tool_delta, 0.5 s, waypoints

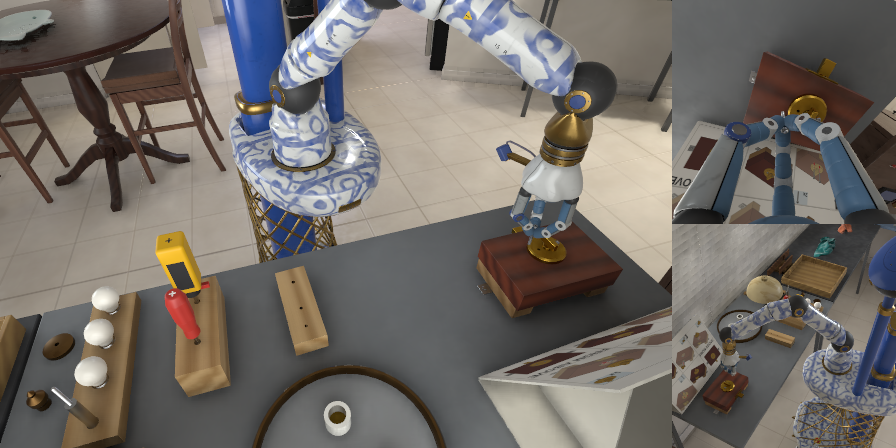R 322 502 515, 2 100 0, 99 -2 13, 0, tips 0 -7 146, 7 4 146, -7 3 146. Base. Camera 649, -4 68 74, 100 5 0

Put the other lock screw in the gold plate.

R501526512502503485500t499510495i489493493m512496494 B500500500
